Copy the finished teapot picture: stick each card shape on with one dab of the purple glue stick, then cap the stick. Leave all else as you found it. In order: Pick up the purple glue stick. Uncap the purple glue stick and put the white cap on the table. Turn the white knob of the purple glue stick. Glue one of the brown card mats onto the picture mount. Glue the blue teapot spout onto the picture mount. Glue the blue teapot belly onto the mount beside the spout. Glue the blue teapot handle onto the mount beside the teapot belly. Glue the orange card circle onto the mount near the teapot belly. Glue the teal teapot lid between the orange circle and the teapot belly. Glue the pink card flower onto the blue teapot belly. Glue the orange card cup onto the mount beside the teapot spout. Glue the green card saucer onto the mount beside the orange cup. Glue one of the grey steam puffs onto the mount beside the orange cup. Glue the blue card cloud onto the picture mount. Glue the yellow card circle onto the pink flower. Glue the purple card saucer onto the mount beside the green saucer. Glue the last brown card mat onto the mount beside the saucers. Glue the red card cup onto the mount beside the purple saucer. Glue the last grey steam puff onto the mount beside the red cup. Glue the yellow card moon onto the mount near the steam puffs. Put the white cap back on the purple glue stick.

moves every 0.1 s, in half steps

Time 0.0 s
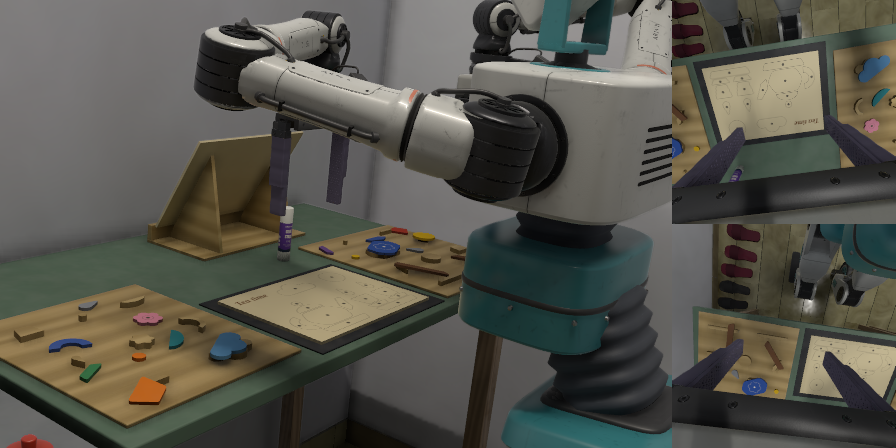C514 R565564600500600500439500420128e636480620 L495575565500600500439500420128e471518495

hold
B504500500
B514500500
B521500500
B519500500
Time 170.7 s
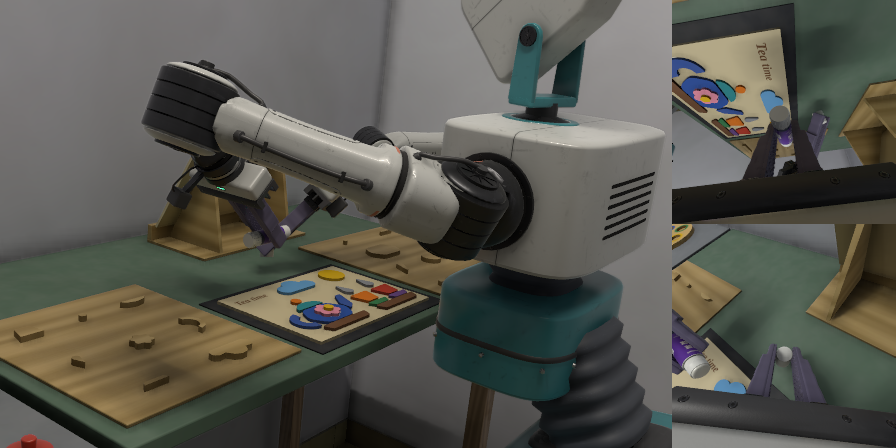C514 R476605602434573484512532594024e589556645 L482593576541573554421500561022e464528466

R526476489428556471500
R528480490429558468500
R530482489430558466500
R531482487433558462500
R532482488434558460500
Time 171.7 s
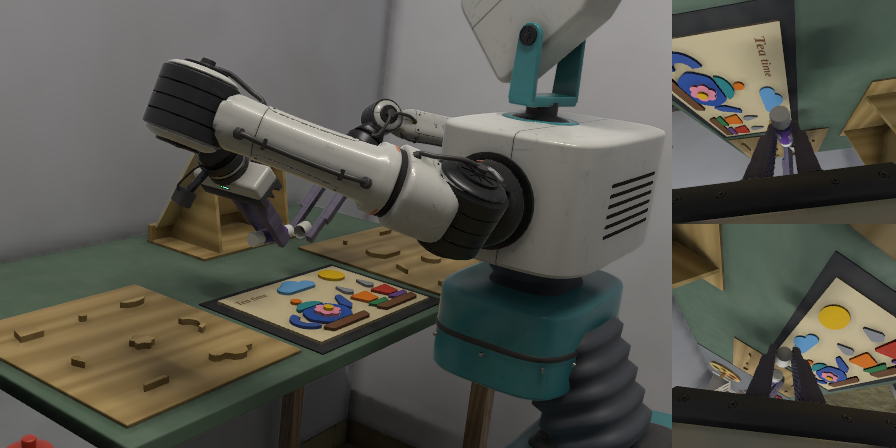C514 R493594595453573450587527458024e597556647 L484593578541573554421500561022e464527469

R521488493464536464500 L516500522
R513492495479520476500 L509500514502500499500
R506498498490510489500 L505498507
R502500499
R500500500500500500500
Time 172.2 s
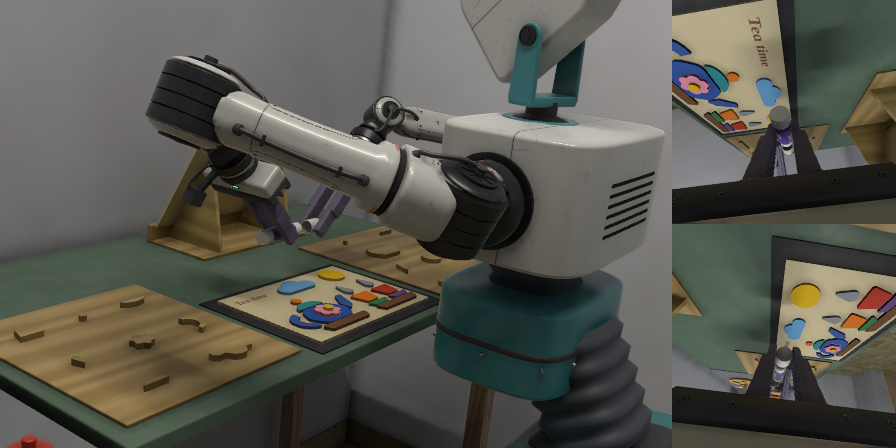C514 R496592594457571444579500439024e598555647 L487593582542573555421500561022e464527472

L500500500
R497500499500496500500
R489498493502478499500
R480496486504462499500
R479496484504468499500
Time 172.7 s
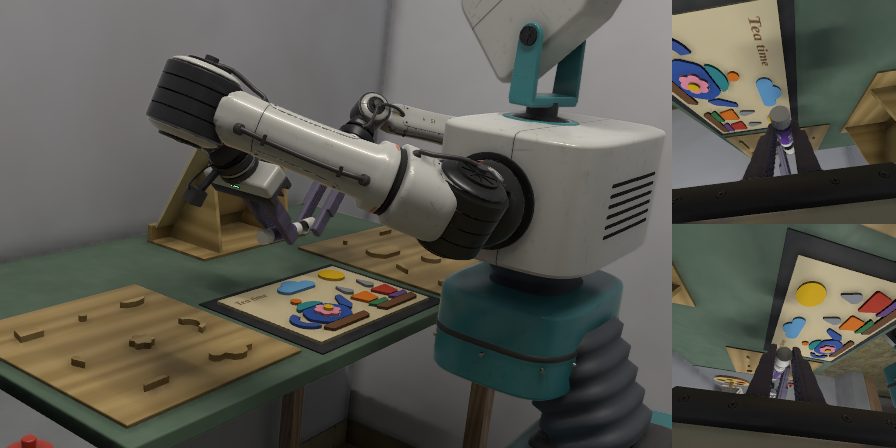C514 R494592593467572439588500452024e590555645 L487593582542573555421500561022e464527472

R484498486502482499500
R490500489501492502500
R491500493
R495500493
R502500493
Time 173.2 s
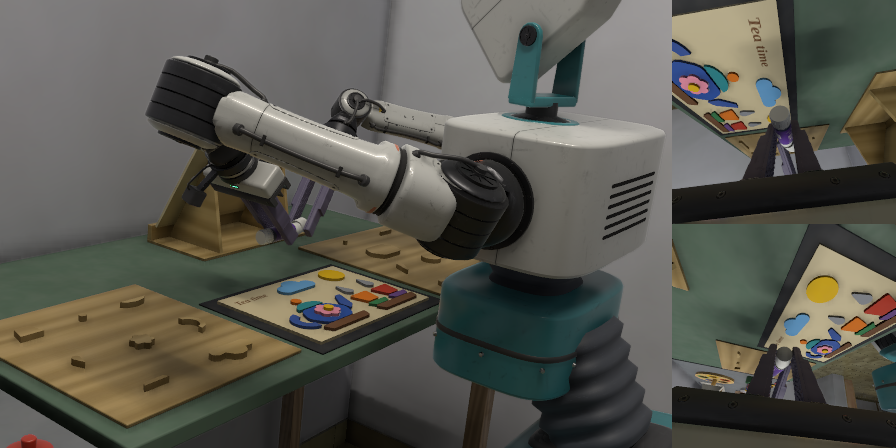C514 R491592590473572437592500460024e583555643 L486593581542573555421500561022e464527472

R505500492500504500500
R505500492500510500500
R502500495500520500500
R500500494497528499500
R497500491497528499500
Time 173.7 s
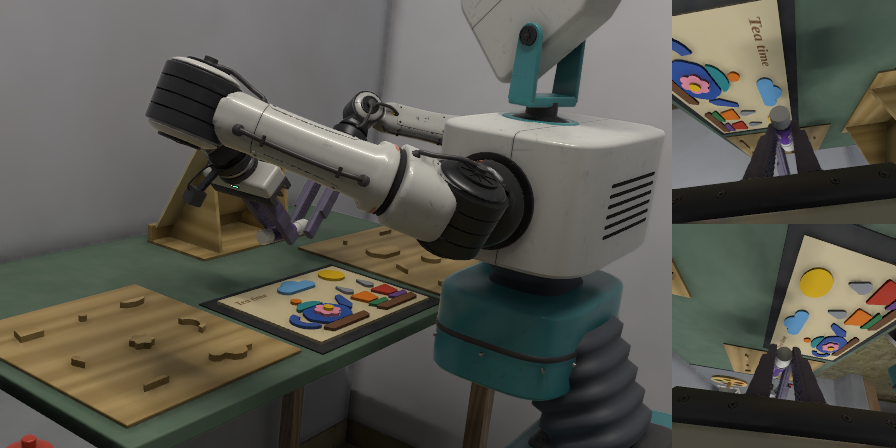C514 R492592588463572442585500447024e589554645 L487592581542573554421500561022e464527472

R492500490500520500500
R494498494500510500500
hold
hold
R492502490
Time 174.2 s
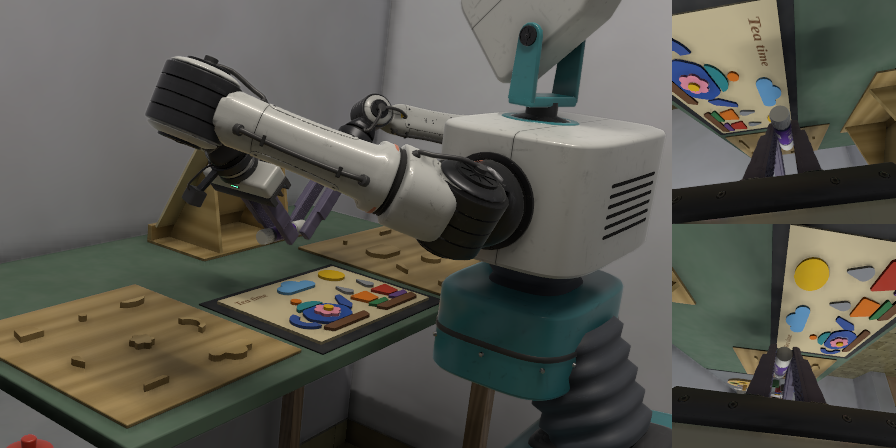C514 R491592587458572445579500439024e590553645 L487592582542573555421500561022e464527472

R484502480
R480502475
R479500471
R483498472
R491498476
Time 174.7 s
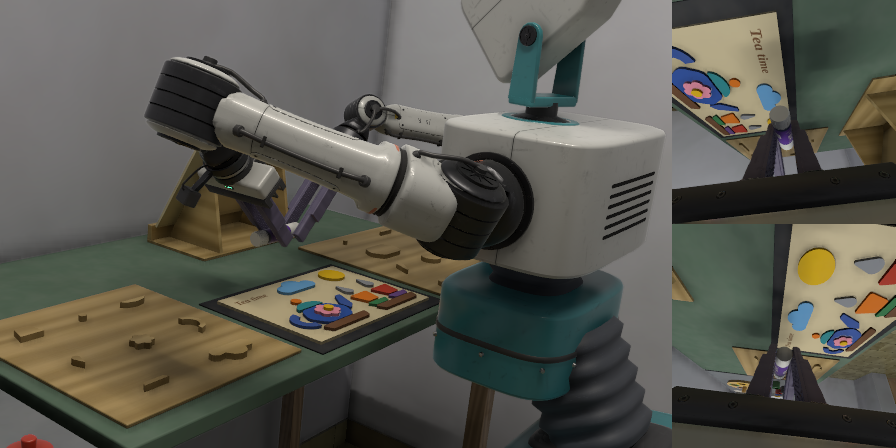C514 R488593585458573446579500439024e587553644 L484593580541573554420500561022e464527470

R492496477
R490496478
hold
R490496478
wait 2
R499496492
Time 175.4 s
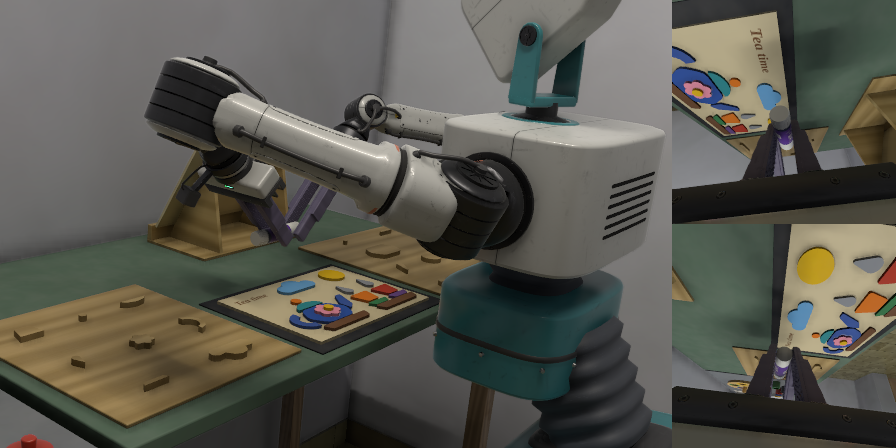C514 R488592585458573446579500438024e587553644 L485593580541573554421500561022e464527470

R507496502
R511498507
R509500507
R506500506
hold
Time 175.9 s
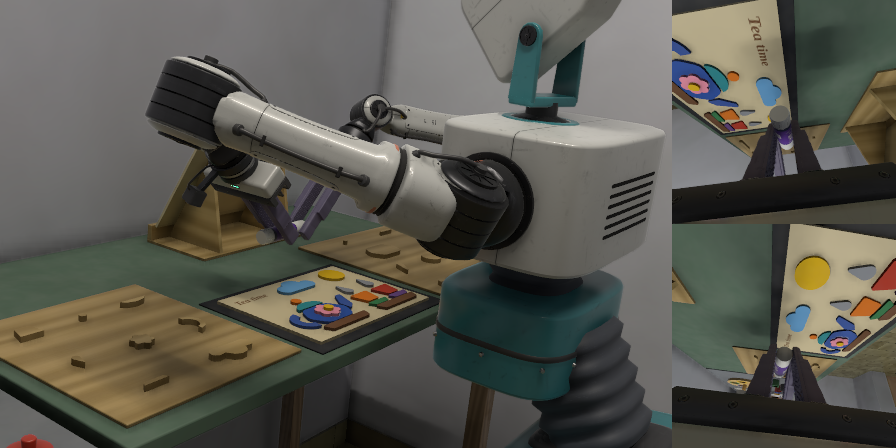C514 R490592587458572445579500439024e590554645 L487592582542573555421500561022e464527472

hold
hold
L497502499498498501527
hold
L497500499500500500500
hold
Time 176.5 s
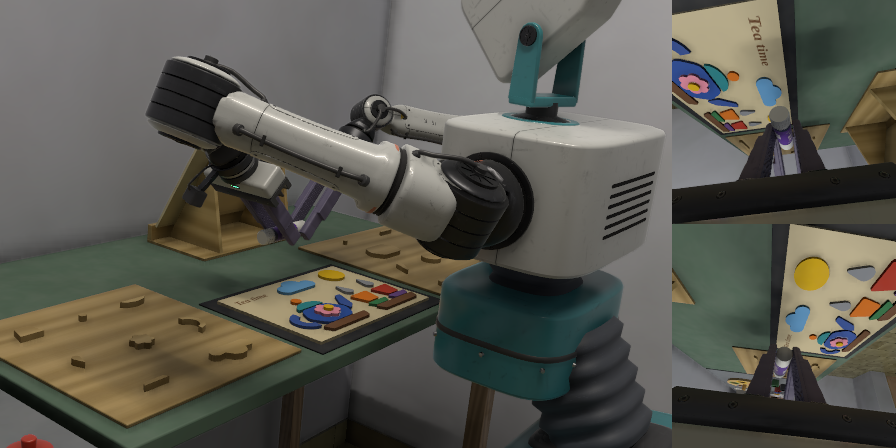C514 R491592587458572445579500439024e590554645 L487593582542573555421500561039e464527472

hold
hold
L498496494
L491486488
L483472476
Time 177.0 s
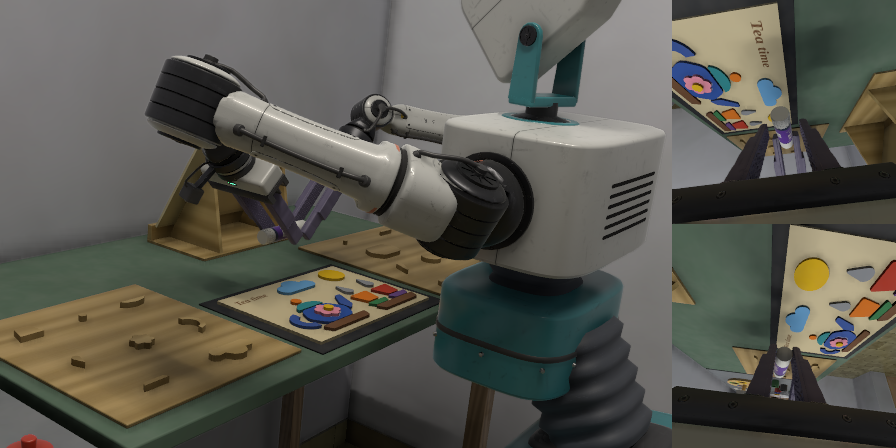C514 R491592587458572445579500439024e591554645 L485590580542573555421500561049e464526470

L476456462
R499500503504494505500 L476454445
R497498510513486512500 L479464429
R493496522527474527500 L485480418
R491494535540458541500 L492494414
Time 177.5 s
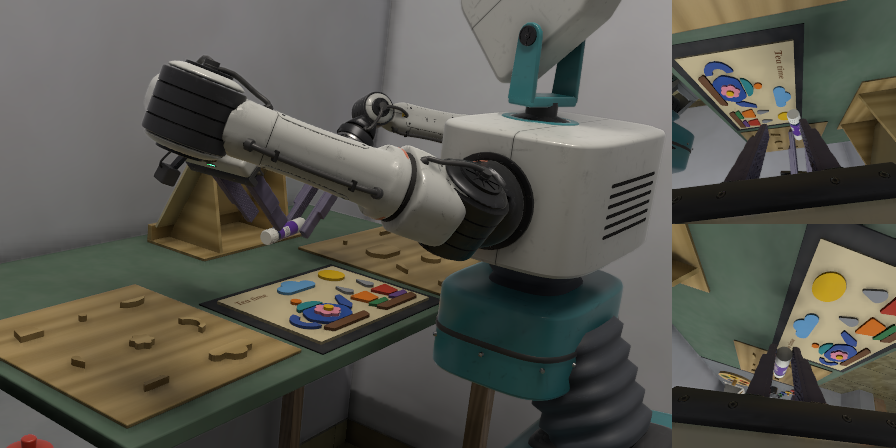C514 R490592590455574449586521454024e591554645 L480581561541573555420499561049e467526453

R490494544552448549500 L497504416
R489496546559444551500 L500508419
R487494547562442548500 L501508434
R487492547563440545500e514494503 L501504455
R488494549567440544500e514490503 L502504476
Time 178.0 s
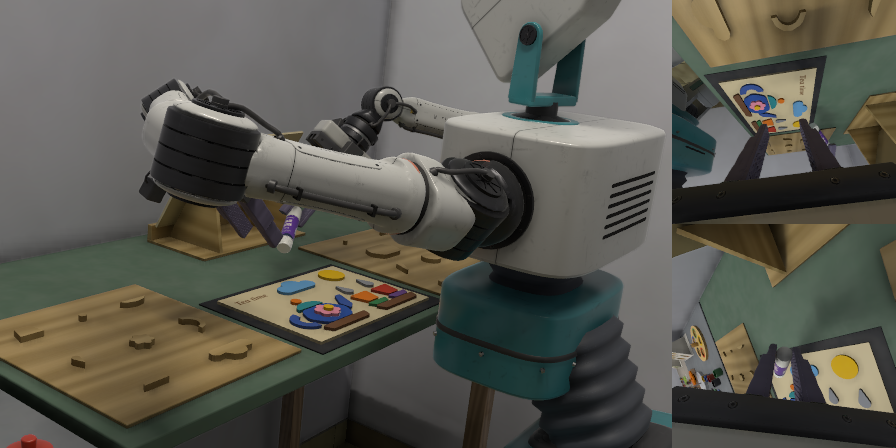C514 R487590604445576466571565528024e595553646 L479583544541572555420499561049e473533435

R490494548568440541500e518494504 L501502491e504498494
R490492548569440537500e518496504
R490492548572440534500
R489492546573440531500
R489492546574442528500
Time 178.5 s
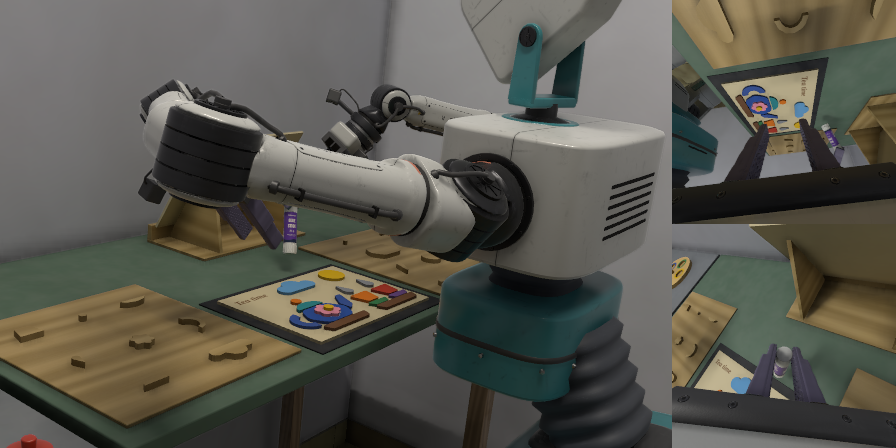C514 R484588615436574481521541589024e599552647 L479583543542573555421500561049e474533434

R489502546568448524500
R490520542554460519500
R494532530534474511500
R498532513516490503500
R499524503504498501500
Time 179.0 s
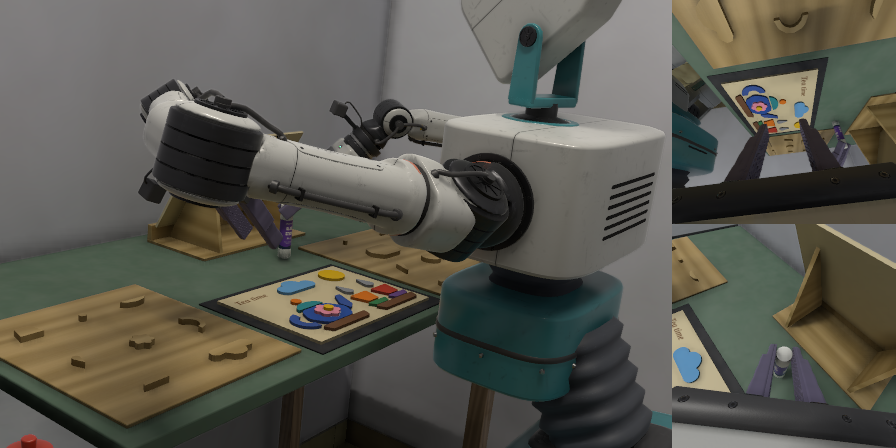C514 R482594625430571491487500599024e602554647 L479583543542573555421500561049e473533435

R499514498
hold
R502504499
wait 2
R500502500499500498536
R500500500
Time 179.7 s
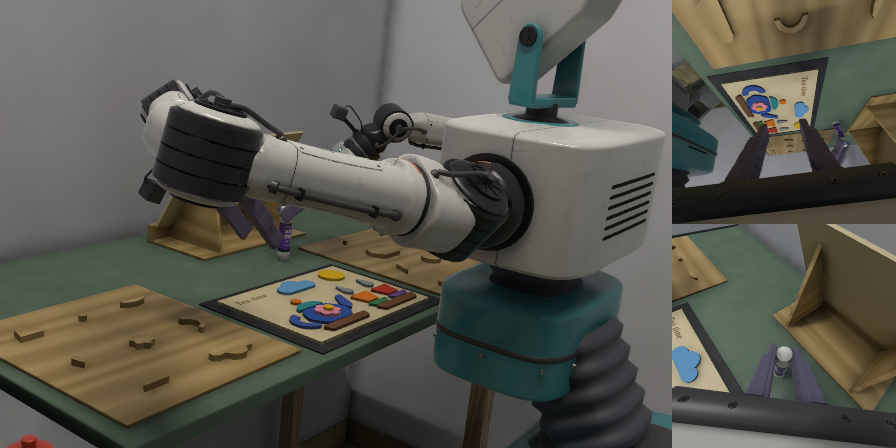C514 R482595625429570491487500599024e603555647 L479583543542573555421500561049e473533435

hold
hold
R502496499
R502492499
R507482502
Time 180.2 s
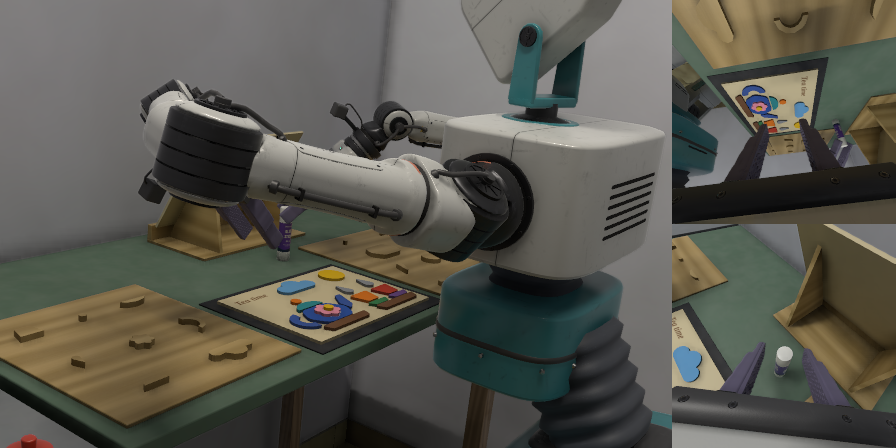C514 R483594625430571491487500599060e603555647 L479583543542573555421500561049e473533435

R513472502
R529454498
R547444496
R564448488e555476504
R575460479e563476498
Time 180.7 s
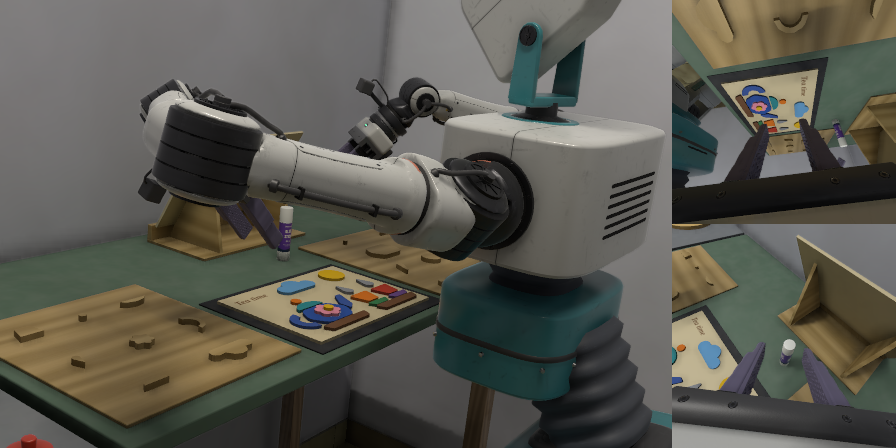C514 R495581623429570491487500599060e612550648 L479583543542573555421500561049e473533435

R578472476
R574480475
R555486482
R534492488
R514498493
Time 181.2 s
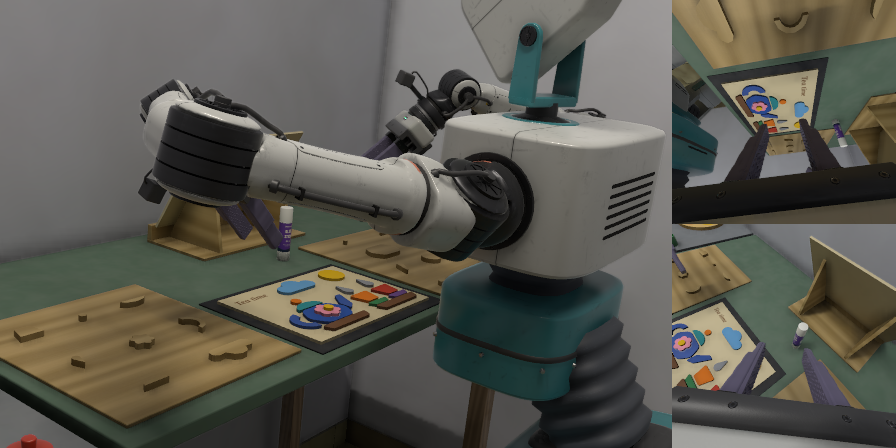C514 R510576618430570491487500599060e626548646 L479583543542573555421500561049e473533435

hold
hold
hold
hold
hold
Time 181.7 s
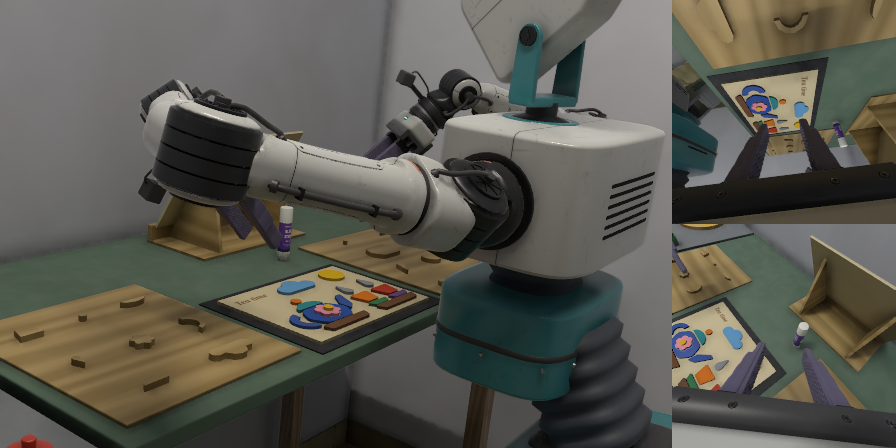C514 R510576618430571491487500599060e627548646 L479583543542573555421500561049e473533435

hold
hold
hold
hold
hold
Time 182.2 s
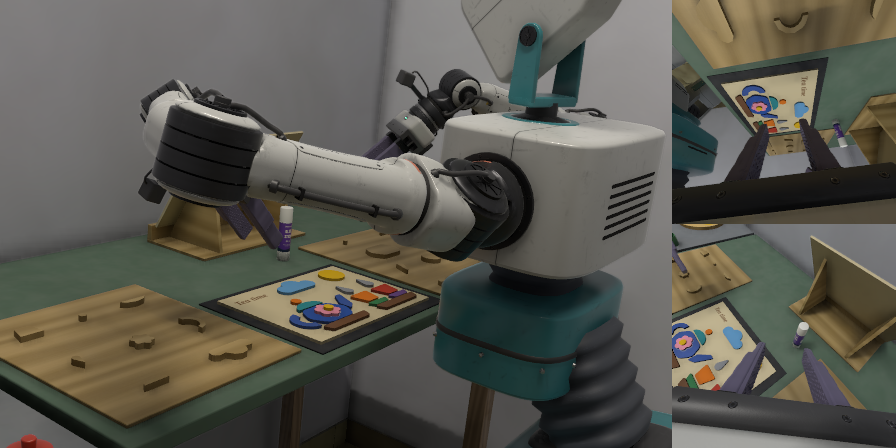C514 R510576618430571491487500599060e627548646 L479583543542573555421500561049e473533435

done
